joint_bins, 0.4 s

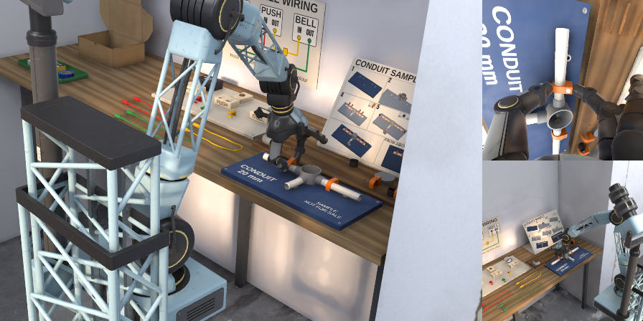R joints 8 11 23 119 -14 34 22, 645 116 48, 31 1 -95, 95 3 31, 31, tips 0 -29 175, 30 118 163, 0 25 178, -30 117 163. Torso joints 296. Base. Camera -760 -1022 896, 66 62 -43, 71 -71 5

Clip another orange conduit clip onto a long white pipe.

130 147 131 93 144 189 114 28 128 128 128 128 120 133 128 128 128 128 120 133 128 128 128 128
